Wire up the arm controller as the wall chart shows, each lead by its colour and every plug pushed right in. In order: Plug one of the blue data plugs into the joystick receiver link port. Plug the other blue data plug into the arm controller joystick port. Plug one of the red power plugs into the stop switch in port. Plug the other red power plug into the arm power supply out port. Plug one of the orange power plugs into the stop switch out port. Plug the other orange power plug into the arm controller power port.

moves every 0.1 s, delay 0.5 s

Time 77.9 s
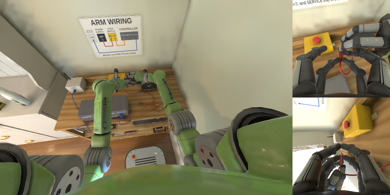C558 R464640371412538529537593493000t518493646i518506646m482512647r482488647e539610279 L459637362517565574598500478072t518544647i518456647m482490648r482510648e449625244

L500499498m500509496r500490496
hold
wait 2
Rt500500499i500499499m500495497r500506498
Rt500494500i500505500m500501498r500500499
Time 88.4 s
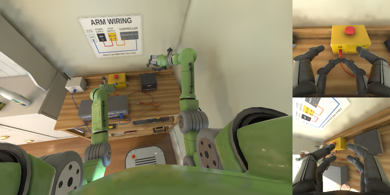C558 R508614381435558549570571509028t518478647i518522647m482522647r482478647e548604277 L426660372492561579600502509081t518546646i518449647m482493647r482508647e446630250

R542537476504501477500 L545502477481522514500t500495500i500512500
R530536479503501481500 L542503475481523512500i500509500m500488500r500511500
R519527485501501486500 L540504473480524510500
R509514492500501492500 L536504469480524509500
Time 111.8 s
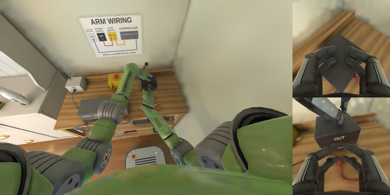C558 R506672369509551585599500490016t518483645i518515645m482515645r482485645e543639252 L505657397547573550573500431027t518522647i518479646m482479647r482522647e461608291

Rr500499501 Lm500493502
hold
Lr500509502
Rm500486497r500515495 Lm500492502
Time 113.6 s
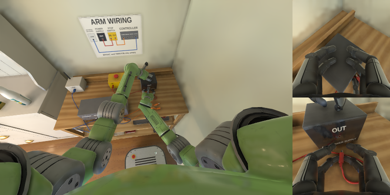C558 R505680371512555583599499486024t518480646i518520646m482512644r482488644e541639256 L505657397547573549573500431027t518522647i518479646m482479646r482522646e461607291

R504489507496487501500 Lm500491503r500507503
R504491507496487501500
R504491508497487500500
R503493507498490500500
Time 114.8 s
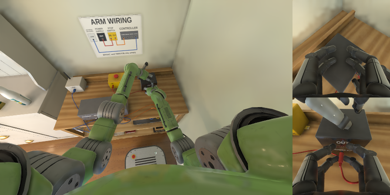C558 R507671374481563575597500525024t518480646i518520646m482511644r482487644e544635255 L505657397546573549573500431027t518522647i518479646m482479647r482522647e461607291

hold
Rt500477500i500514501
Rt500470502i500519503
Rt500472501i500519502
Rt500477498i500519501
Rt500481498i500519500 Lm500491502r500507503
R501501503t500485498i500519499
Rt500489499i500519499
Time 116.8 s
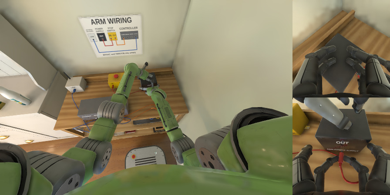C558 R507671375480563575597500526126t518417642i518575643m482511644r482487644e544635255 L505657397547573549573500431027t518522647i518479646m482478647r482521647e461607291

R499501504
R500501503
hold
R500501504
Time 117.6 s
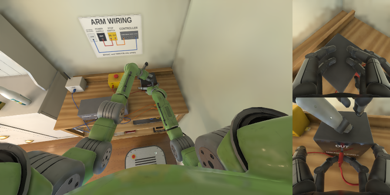C558 R507672378478561576596500528126t518406636i518582642m482511643r482487644e544636257 L505657397546573549573500431027t518522647i518479646m482479647r482521647e461607291

hold
R500501500
R500501498
R501501498
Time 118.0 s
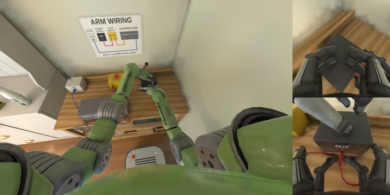C558 R507672378478561576596500528126t518406636i518582642m482510643r482487644e544636258 L505657397546573550573500431027t518522647i518479646m482478647r482521647e461607291

R501499500 Lm500492502r500509502
hold
R500501504
R499501504
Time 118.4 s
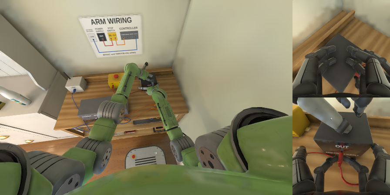C558 R507671378478560577596499528126t518406636i518582642m482510643r482487645e544636257 L505657397547573549573500431027t518522647i518479646m482478647r482521647e461607291

R499501504 Lr500508503
R500501504 Lm500491503
R500501504t500499500i500508496
hold
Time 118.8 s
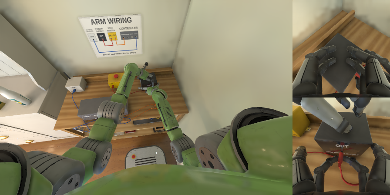C558 R507671377478560577596499528126t518406636i518581642m482510643r482487645e544636256 L505657397547573549573500431027t518522647i518479646m482479646r482522646e461607291

hold
Rt500502501i500504498
hold
R501501500t500501500 Lr500507504
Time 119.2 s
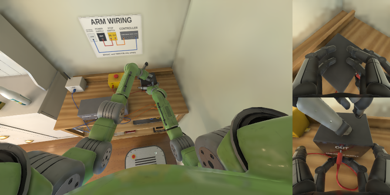C558 R507671379478560577596499528126t518406636i518582642m482503640r482492643e544636257 L505657397546573549573500431027t518522647i518479646m482479646r482522646e461607291

R501501496500501500500t500499499
R502502491500502501500t500498499 Lm500491504
R502504487501503501500
R501505485501504500500 Lr500508503
R499507484501504500500t500501500
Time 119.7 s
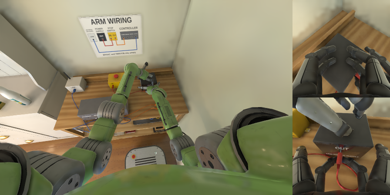C558 R506671379478560577596499528126t518407637i518591638m482503640r482492643e544636258 L505657397546573549573500431027t518522647i518479646m482479646r482522646e461607291

R498508484501504500500 Lm500491502
R496509485501504500500t500501500
R496509485501504501500t500499500
R495509486501503501500 Lr500508502
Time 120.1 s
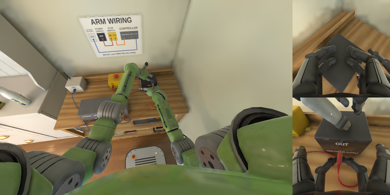C558 R507671375479559578597500526126t518405636i518591638m482503640r482492643e545636254 L505657397547573549573500431027t518522647i518479646m482479647r482521647e461607291

R495510486501503500500 Lm500491502
R496508489501503500500t500502501
R497505493
R499503498500501500500t500501500
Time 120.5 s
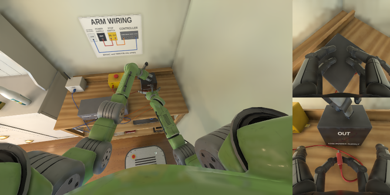C558 R506674368484558580598499520126t518406636i518591638m482503640r482492643e547637248 L505657397546573549573500431027t518522647i518479646m482479647r482521647e461607291

R500502500t500499499
Rt500498499
hold
hold
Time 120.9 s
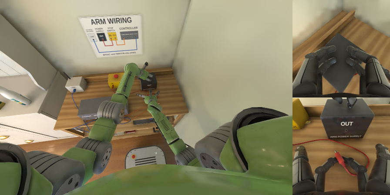C558 R504677362488556582599500515126t518406636i518591638m482503640r482492643e549638243 L505657397546573549573500431027t518522647i518479646m482479647r482522647e461607291

R500502501t500519510i500480509m500516505r500485503
R500503501t500529511i500475509m500524507r500481504
R500503502t500529508i500474507m500523506
R500503502t500519502i500483502
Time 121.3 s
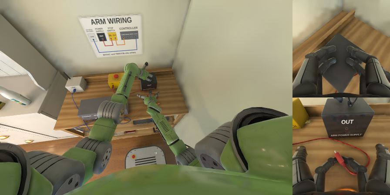C558 R504678361488556582599500514126t518406636i518591638m482503640r482492643e549638243 L505657397546573549573500431027t518522647i518479646m482478647r482522647e461607291

Rt500514500i500487500
R500501501t500515500i500488500
Rt500517500i500488500
Rt500517500i500488500
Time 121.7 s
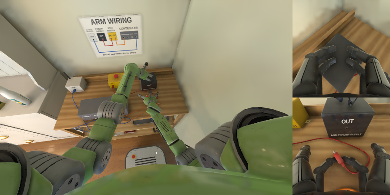C558 R504678360488556582599500514126t518415642i518582642m482509642r482487644e549638243 L505657397546573550573500431027t518522647i518479646m482478647r482522647e461607291

Rt500513500i500488500
R500499501t500512500i500488500
R500492501t500512500i500488500
R500484501t500505500i500488500
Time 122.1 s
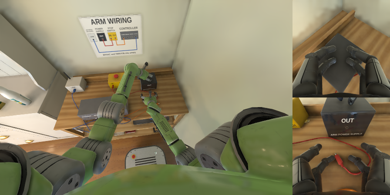C558 R504679361488556582599500514099t518443647i518558646m482527647r482473647e549638243 L505657397546573550573500431027t518522647i518479646m482479647r482522647e461607291

R501476502t500505500i500489500
R501471502t500508498i500490498m500489497r500511497
R500481501t500502500i500499500m500501500r500499500
R500494501t500503499i500496499m500497499r500503499
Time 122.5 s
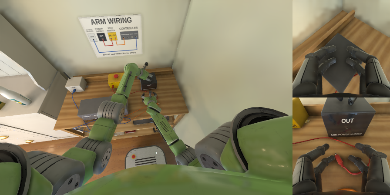C558 R504679361488556582599500514066t518462647i518544646m482527647r482473647e549638243 L505657397546573550573500431027t518522647i518479646m482479647r482522647e461607291

R500500502t500497501i500500501m500505501r500494501
hold
hold
hold
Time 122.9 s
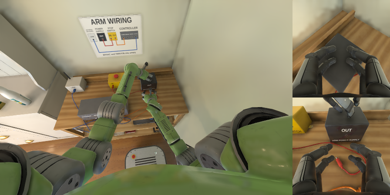C558 R504670361488556582599500514043t518471647i518530647m482527647r482473647e549636243 L505657397546573549573500431027t518522647i518479646m482479647r482522647e461607291

R511492491501502500500t500505500i500495500m500496500r500505500 L500505498t500499500m500499500r500501500
R522482479503505500500r500505500 L500493498t500494498i500507498m500508498r500492498
R530473469504507500500t500502500i500499500m500499500r500501500 L501485498t500488496i500517495m500518494r500482494
R535467463505509500500t500505498i500493498m500493498r500507498 L501478497501501501500t500483493i500525490m500527489r500473489
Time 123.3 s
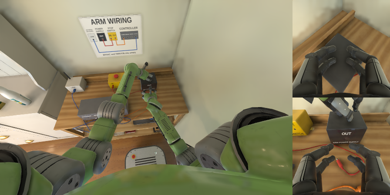C558 R504667361488556582599500514038t518473646i518527646m482526646r482474646e549636243 L505657397546573550573500431027t518522647i518479646m482479647r482522647e461607291

R538464459506509500500t500501500i500499500m500499500r500501500 L499480490502507507500t500486495
R539465459506509500500t500506498i500492498m500492498r500508498 L497483485504513514500t500509504i500488505m500488505r500512505
R538466461506509500500t500511497i500484495m500485495r500516495 L497492481504518519500
R537468464505509499500t500498501i500502501m500502501r500498501 L496502478503522522500
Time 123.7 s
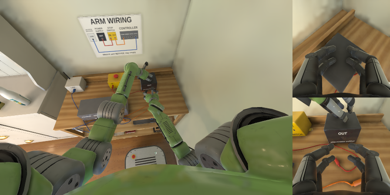C558 R509663355491555583599500511032t518476647i518524646m482524646r482476646e552635236 L505656395546575548572500431024t518520646i518480646m482479647r482521647e461607289

R530474471504508499500 L496507477503524522500
R521481480504506500500 L496509476502525522500
R511490489 L496509475500526521500
Re502519501 L496510476499526520500m500499500r500501500
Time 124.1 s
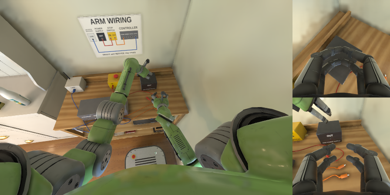C558 R524649340501549587600500499025t518479646i518521646m482520645r482479646e563628219 L504648392543577546565509425000t518509643i518495641m482493642r482506642e461604288

Re499519506 L496511477499526519500
Re498516506 L496511477498527519500
Re500514504 L496512477496528518500
Re500513503 L497513477495528517500
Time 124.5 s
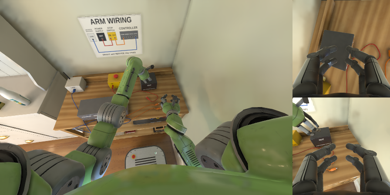C558 R537637327510543590599500489027t518478647i518521646m482521646r482479646e571623207 L502651383531587538530529409021t518519647i518481647m482482647r482518647e463604285

Re499513504 L497515480494528516500
Re499514504 L497518482493528515500
Re499514504 L498521488492528514500
Re499513504 L499522494492526512500
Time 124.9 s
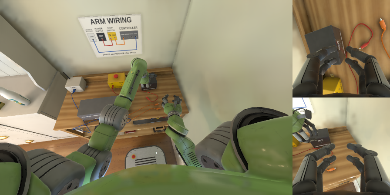C558 R538637326511543590599500488029t518478647i518522647m482522646r482478647e572625206 L500655373517595527484530406022t518519647i518481647m482481647r482519647e466605283

Re499513504 L500519497495517508500
Re499513504 L500514498
Re498513504
Re499513504 L499501498
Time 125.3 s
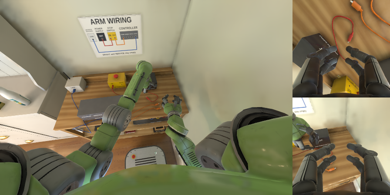C558 R538637327511543590599500488029t518478647i518522647m482522646r482478647e572625206 L499662364503599515441514420022t518519647i518481647m482481647r482519647e469605283

Re499513504
Re499514504
Re499513504
Re499514504
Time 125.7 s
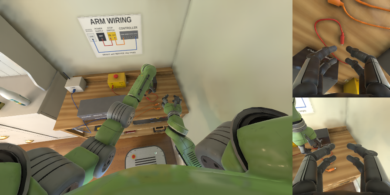C558 R538637326511543590599500488029t518478647i518522647m482522646r482478647e572625206 L499670362493599508422500437022t518519647i518481647m482481647r482519647e472606286

R499498498
R498498497 L499499499
R498498497
hold
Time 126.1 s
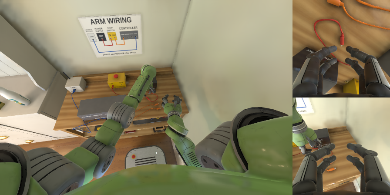C558 R538637326511543590599500488029t518478647i518522647m482522646r482478647e572625206 L499671362493599508422500437022t518519647i518481647m482481647r482519647e472606286

Re499514504
Re499514504
hold
hold
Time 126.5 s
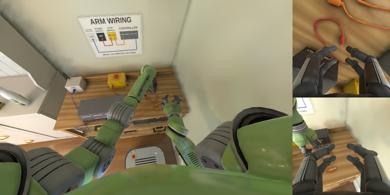C558 R538636326511543590599500488029t518478647i518522647m482522646r482478647e573624206 L499671362493599508422500437022t518519647i518481647m482481647r482519647e472606286

L499506499500501500500
L498513498
L498517498500501499500
L498517498
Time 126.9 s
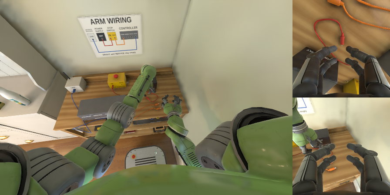C558 R538636326511542590599500488029t518478647i518522647m482522646r482478647e573627207 L499671362493599508422500437022t518519647i518481647m482481647r482519647e472606286

L499514499500501500500
L499512499
L500508499
L500505499
